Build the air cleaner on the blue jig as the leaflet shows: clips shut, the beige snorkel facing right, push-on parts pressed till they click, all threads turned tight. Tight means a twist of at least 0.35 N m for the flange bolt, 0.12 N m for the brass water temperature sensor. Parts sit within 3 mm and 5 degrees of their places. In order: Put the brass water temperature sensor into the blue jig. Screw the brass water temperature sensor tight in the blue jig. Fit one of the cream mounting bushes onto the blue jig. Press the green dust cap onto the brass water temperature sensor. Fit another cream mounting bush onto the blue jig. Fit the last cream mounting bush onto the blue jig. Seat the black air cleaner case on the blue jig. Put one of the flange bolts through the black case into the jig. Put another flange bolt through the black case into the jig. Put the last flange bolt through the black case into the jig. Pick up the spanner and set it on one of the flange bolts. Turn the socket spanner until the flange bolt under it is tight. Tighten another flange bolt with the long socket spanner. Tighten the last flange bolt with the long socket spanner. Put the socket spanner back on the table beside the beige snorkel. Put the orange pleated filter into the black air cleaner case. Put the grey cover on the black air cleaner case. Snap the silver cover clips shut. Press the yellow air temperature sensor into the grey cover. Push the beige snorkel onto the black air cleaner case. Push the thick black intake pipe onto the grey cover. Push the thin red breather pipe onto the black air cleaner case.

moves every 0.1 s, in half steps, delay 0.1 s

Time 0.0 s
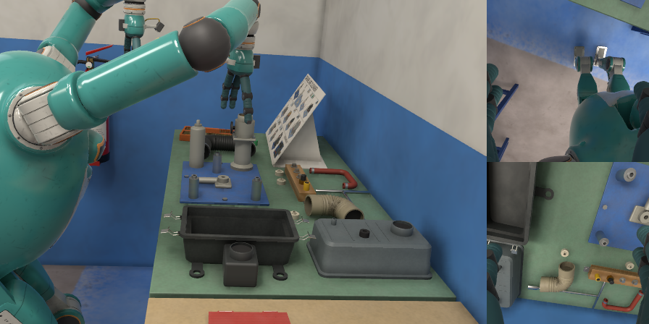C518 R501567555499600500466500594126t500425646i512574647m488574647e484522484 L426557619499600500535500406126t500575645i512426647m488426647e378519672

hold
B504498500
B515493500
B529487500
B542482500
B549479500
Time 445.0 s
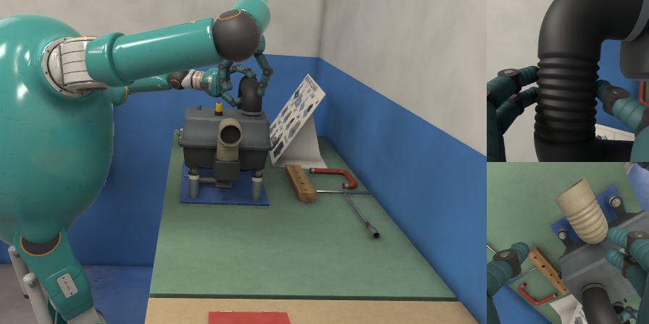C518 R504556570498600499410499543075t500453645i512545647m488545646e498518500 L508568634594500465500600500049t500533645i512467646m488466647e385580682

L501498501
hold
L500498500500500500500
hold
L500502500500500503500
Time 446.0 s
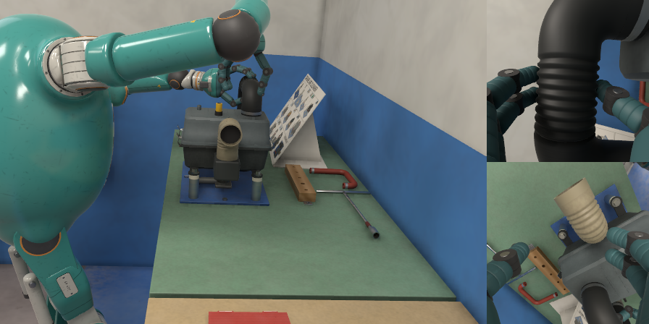C518 R504556570499600499410499543075t500453645i512545647m488545646e498518500 L508568634594499465501600500049t500533645i512467646m488466647e385580682

L501528501
L501530501
L501534501t500463484i500538486m500539486
L501536501t500462482i500537488m500538488
L501540501
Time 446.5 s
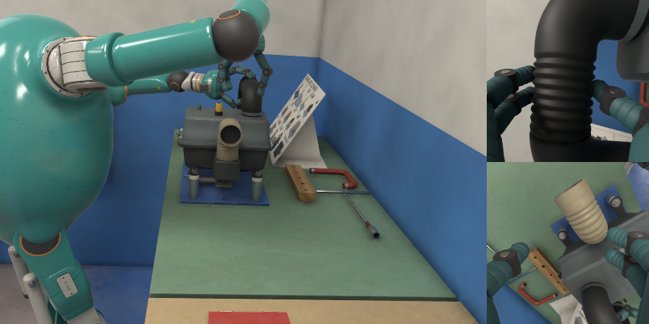C518 R504556570499600499410499543075t500453645i512545647m488545646e498518500 L508569634593498464502600500049t500530644i512463647m488463647e385581681

R501500501 L501498501500500500500
hold
R503498500
hold
Li500537488m500537488
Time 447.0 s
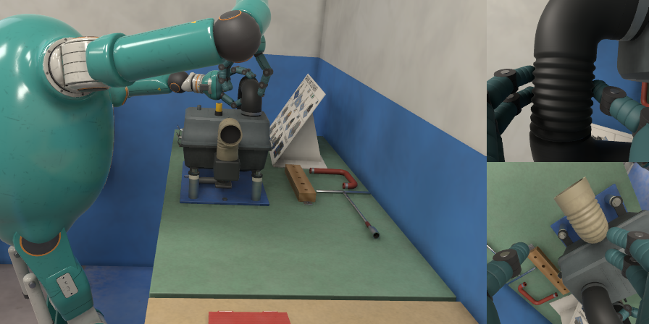C518 R504556570499600499410499543075t500453645i512545647m488545646e498519500 L508569634593497464503600499049t500530644i512463647m488463647e385582681

hold
L501498499
L501494499
L501488499
L501486499i500535489m500535489
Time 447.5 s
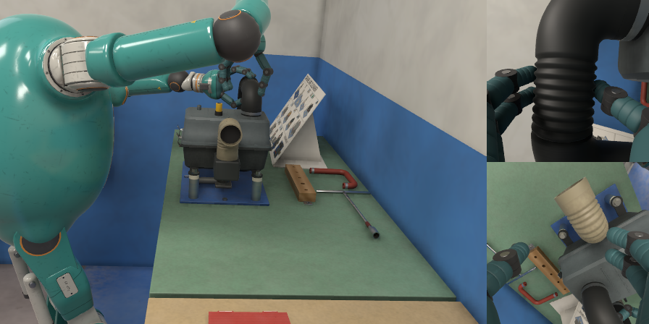C518 R504556570499600499410499543075t500453645i512545647m488545646e498518500 L508569634593498465502600499049t500531644i512465646m488465646e385581681

L500500500
L501502499i500532490m500532490
hold
hold
hold
